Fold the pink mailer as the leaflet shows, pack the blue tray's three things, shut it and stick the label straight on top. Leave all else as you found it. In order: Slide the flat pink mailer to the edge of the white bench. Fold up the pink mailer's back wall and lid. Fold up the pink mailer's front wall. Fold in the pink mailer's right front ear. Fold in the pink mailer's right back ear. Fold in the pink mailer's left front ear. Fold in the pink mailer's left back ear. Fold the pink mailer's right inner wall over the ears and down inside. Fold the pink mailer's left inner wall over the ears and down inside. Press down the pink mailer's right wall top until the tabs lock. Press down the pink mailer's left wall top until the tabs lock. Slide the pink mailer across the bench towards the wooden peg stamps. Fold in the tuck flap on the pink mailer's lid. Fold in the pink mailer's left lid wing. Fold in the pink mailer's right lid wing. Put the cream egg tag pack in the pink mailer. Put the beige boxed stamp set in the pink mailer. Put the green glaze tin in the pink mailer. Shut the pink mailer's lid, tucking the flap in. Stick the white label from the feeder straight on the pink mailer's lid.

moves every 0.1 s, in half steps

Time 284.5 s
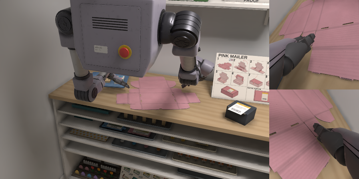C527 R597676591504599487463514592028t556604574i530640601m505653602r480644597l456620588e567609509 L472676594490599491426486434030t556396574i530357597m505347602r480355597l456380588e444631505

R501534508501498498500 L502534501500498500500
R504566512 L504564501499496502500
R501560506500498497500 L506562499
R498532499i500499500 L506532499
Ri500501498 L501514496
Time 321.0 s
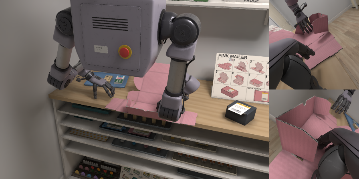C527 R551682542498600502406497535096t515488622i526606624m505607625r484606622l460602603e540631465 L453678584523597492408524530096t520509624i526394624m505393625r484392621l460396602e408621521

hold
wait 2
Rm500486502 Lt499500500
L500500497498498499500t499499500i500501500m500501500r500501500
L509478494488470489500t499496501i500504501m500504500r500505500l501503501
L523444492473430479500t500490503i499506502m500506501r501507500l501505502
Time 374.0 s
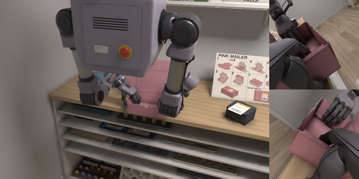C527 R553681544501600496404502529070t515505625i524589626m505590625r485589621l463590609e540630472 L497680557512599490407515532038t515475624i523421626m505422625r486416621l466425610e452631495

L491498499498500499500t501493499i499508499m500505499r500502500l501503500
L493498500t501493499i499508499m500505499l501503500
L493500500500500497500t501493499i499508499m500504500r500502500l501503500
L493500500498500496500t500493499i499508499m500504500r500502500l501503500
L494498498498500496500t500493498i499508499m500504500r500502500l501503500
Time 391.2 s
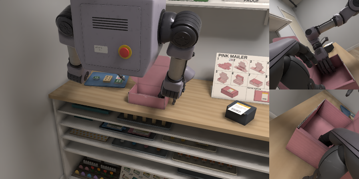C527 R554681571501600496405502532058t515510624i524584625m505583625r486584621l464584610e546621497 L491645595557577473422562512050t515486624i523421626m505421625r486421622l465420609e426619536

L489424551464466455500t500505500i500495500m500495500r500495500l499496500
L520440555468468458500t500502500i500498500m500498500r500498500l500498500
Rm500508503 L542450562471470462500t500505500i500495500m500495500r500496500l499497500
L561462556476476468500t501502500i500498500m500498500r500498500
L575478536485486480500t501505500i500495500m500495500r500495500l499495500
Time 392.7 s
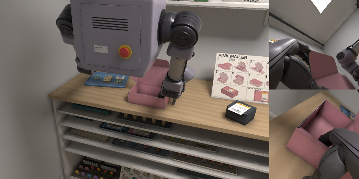C527 R554681571501600496405503532059t515510624i524584625m505583625r486584621l464584610e546621497 L513629604594531486473593525066t520492625i524409625m505412625r486412622l463412609e440612547

L496528482547510492500t497477497i499515500m500507499r500504500l501504500
L497528483542508496500t499462491i498525498m500512498l500501499
L498524489540504499500t500459486i498530496m500514498r501507500l500502498
L497524490536502501500t500474490i498526496m500512498l500501498
L496522492531500505500t499492497i499519497m500506500
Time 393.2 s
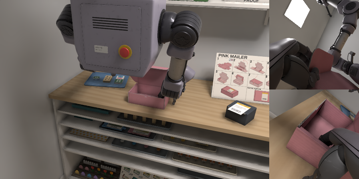C527 R554681571501600496405503532059t515510624i524584625m505585625r486584621l464584610e546621497 L512634601595530492480579557008t519449614i523424625m505428623r486419622l465421610e443610550

Rm500507503 L495520494528498505500t498513506i499509499m500499501r500502500l500500499
L496516495527496507500t497527509i500502500m500496502r500504500l501503500
L496514495526494508500t497530509i500498501m500495502
L496514495526490508500i500502500m500500501r501506500l501506500
L498518496529486508500t498515502i500505500l501504500
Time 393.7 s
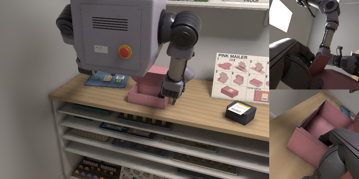C527 R554681571501600496405503532059t515510624i524584625m505584625r486584621l464584610e546621497 L512636601594535504474563573036t516475624i523423626m505426625r487425622l466424609e441614545

L498516496531484508500t498503500i500501499m500503500l500502500
L500514497529484508500t499495499i500503500m500501500r500504500l501503500
L498512499521488508500t500490498i500504499l501504500
L498508499512492504500
Lt500495499
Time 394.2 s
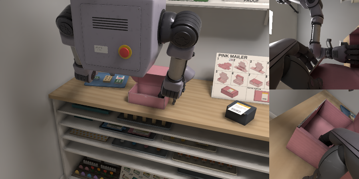C527 R554681571501600496405503532059t515510624i524584625m505584625r486584621l464584610e546621497 L512639601591536521463546581029t516470623i523425625m505428625r487430622l467430609e438619537

hold
Lm500501500r500501500
Lt500499500i500504500
Rm500507503
R498502499500500500500 L498502499500500500500t500499500r500501500l500501500
Lt500499500
L498502499t500499500i500504499m500501499r500501500l500501500
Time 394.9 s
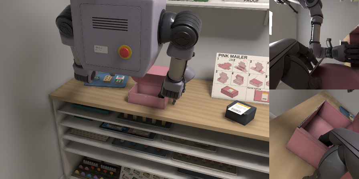C527 R554681571501600497405502532060t515510624i524584625m505586627r486584621l464584610e546621497 L512638601591535522463545581025t516468623i523426625m505429625r487432622l467431609e438619537

R497504498 Lt500499500l500501500
Rm500504500 Li500504500m500501500r500501500
Lt499509502m500500501r500497500l499498500
R498510496497500498500m500502499 L498506499i500505501
R499516492493500495500m500501499 L498510499499498504500
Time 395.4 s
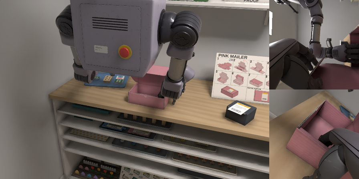C527 R554681571501600496405502532061t515510624i524584625m505587626r486584621l464584610e545621497 L512638601591535522463545581030t515473624i523427626m505430625r487430622l467430609e438619537

R497518490493500495500m500500499 Li499506500
Rm500499501 L498508499i499507499m500501500r500501500l500501500
Rm500499502 L500508497498500503500t500502500i500505499m500499500r500499500l500499500
Rm500498502 Lt501502500m500499500
Rm500498502 L497504498499500502500i500504499m500499500r500499500
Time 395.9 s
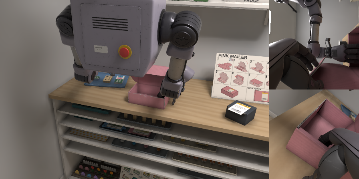C527 R554681571502600495405503532060t515510624i524584625m505587624r486584621l464584610e545621497 L513639601590537522462545581032t515476625i523430626m505429625r487429622l467429609e438620536

Rm500497502 Li500505498m500501500r500501500l500501500
L493504500t500503500i500501499m500498500r500498500l499497500
L489504502t499500500i500503499m500501500r500501500l500501500
Rm500496502 L474502506t500503500i500499499m500497500r500497500l499497500
L454500509t500501500i500500499m500498500r500499500l500500499
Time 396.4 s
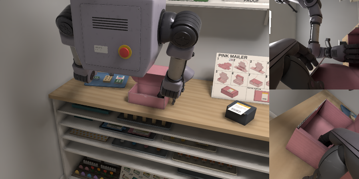C527 R554681572502600496405503532060t515510624i524584625m505586625r486584621l464584610e545621497 L510639602590537522462545581034t515478625i523429625m505429625r487428622l467428609e436619537

L441498514t500503500i500497499m500496500r500496500l499496500
Rm500495502 L441498514t500501500i500499500m500498500r500498500l500499500
L448498512494500498500t500503500i500498500m500497500r500497500l499496500
R504516488 L458502507485500497500t500501500i500500501m500500499r500499500l500499500
Rm500496502 L467502506467502494500t500504500i500497501m500497500r500497500l499496500
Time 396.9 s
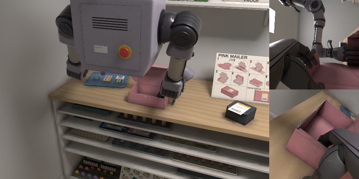C527 R553681572502600496405503532059t515510624i524584625m505584625r486584621l464584610e545621497 L496639606590537521462549578042t515481625i523425625m505424625r487424622l466424609e427616540

Rm500496502 L472504505448502490500t500501500i500500501m500500501r500500499l500500501
Rm500495502 L471506506429502486500t500504500i500497500m500497500r500497500l499497500
L473510503416502484500t500499500i500501500m500501500r500501500l500501500
L475510504407502486500t500503500i500497500m500497500r500497500l499497500
L479512502408500489500i500497500r500497500
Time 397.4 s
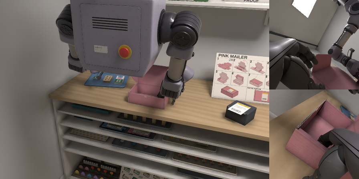C527 R553681572501600496405503532059t515510624i524584625m505584626r486584621l464584610e545621497 L489640607594533496471589534046t515484625i523423626m505423625r487423622l465422609e428609550

Rm500495501 L482510502409498494500t500503500m500497500
L484512501417496500500
L488512504423494509500
L490510507427492517500
Rm500495501 L493510510421492525500
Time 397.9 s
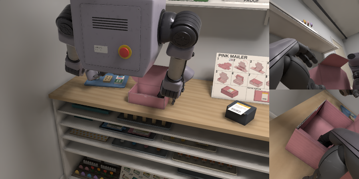C527 R553681572501600496405503532059t515510624i524584625m505584626r486584621l464584610e545621497 L485642608594526478467587464052t515486625i523420626m505420626r486420622l465419610e423614543

Rm500494501 L495508514418490533500
L499508519413490539500
L500508524417490541500
L505510531425490540500
L509512533434492534500
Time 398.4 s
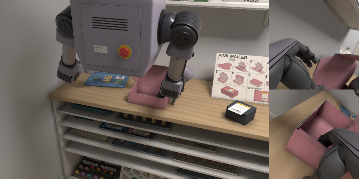C527 R553681572501600496405503532059t515510624i524584625m505584625r486584621l464584610e545621497 L485644613586535463452528417052t515486625i523420626m505420626r486420622l465419610e418618533

L514512539452494527500
L515514545470496518500
Rm500494500 L531516554486498510500
L554520563
L572516544
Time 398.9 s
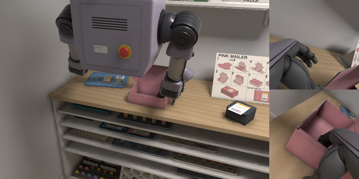C527 R553681571502600496405503532058t515510624i524584625m505581624r486584621l464584610e545621497 L491648626582536456453500412052t515486625i523420626m505420626r486420622l465419610e431611548

Ri500499500 L572510502500500500500
Rm500499502 L541512463499498502500
Rm500500502 L504506439500494500500
Rm500501502 L480506427500490500500
Ri500498500m500502502 L487506418500486500500
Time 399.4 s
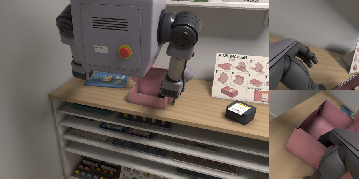C527 R554681571502600495405503532056t515510624i524584625m505579624r486584621l464584610e545621497 L499650619583537459456500410050t515485624i523420626m505420626r486420622l465419610e433619537

Rm500504502 L516504426500484500500
Rm500505502 L543498435498484499500t500503500
Rm500507503 L563494459500490497500t500504500
Rm500508503 L574494482t500505500
Ri500501501m500508503 L577496508t500506500
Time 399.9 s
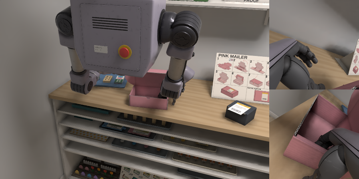C527 R554681571502600495405504532055t515510624i524582625m505579624r486584621l464584610e545621497 L510649606587537468466500406049t515484624i523420626m505420626r486420622l465419610e438627520

Ri500502501m500509503 L572500529
Rm500510503 L559502542500498500500t500505500
Rm500511503 L539502542
R496516495 L519502528t500499500
Ri500501500m500512503 Lt500497500
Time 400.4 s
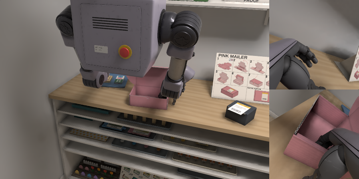C527 R554681571502600495405504532057t515510624i524583626m505580625r486584621l464584610e545621497 L523649615588536468466500406055t515490624i523420626m505420626r486420622l465419610e450623529

hold
Ri500502499m500513502 L498502499
Rm500514502 L493502493
Rm500515502 L486500482
L456500469
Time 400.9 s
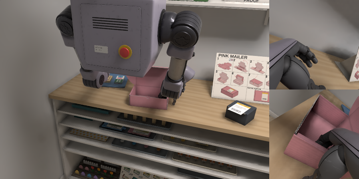C527 R554681571502600495405504532058t515510624i524584625m505581624r486584621l464584610e545621497 L522649614588536469466500406052t515487624i523420626m505420626r486420622l465419610e449624527

Rm500515503 L421502459
Ri500499500m500515503 L395498468
Rm500516503 L386490488
L411486501
L457492502t500503500
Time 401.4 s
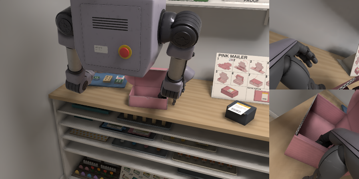C527 R554681571502600495405504532059t515510624i524584625m505584625r486584621l464584610e545621497 L499647609588537469466500406050t515485624i523420626m505420626r486420622l465419610e428626521

hold
hold
Rm500508503 Lt500502500
Rm500506503
Rm500504503
Rm500503502 L498502496
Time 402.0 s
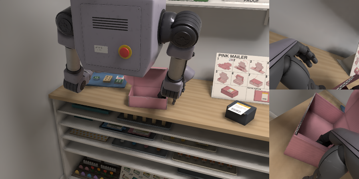C527 R554681571502600496405503532062t515510624i524584625m505590626r486584621l464584610e545621497 L498647609588536468466500406052t515487624i523420626m505420626r486420622l465419610e427626521

Rm500502502
Rm500501502
Rm500500502
Rm500499502
R500516490t500502500i500497500m500500501r500498500l500499500
R500506490t500504500i500496501m500496500r500496500l501496500
R500496490t500505500i499494500m500493499r500495500
R499494492t500504500m500489499r500495500l501496500
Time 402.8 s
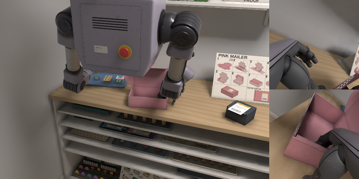C527 R554681570502600494405504532055t515513624i523580626m505586626r486580621l465581610e545621496 L498647608588536468466500406053t515487624i523420626m505420626r486420622l465419610e427626521

R500494500497498498500t500506500m500499500l501497500 Lt499500500
R500498503499496502500t502521496i499489498m500497499r500497500l501496500 Lt500499500
R499500502501492506500t500499500i500499500m500498500r500499500l500499500
R500500500501490508500t500498501i500498501m500495500r500496500l501498500
R499500502500488510500t499496501i500498501m500494500r500495500l501496500
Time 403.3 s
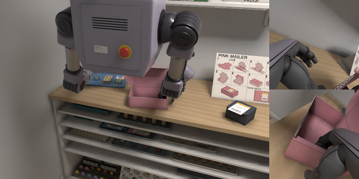C527 R553680570500600494404501527041t515521624i523574625m505579625r487576621l466577610e546620498 L498647608588536469466500406052t515487624i523420626m505420626r486420622l465419610e427626521

R499500502502484511500t500503500i500496500m500495500
R499502502502482511500t500505500i500495500m500495500r500495500l501496500
R499500502502480514500m500495500l501496500
R499500502502480514500t500503500i500496500m500495500r500495500l501496500 L499502504500502500500
R499500502502486511500t500504500i500495500m500495500r500495500l501496500 L500504510500504500500
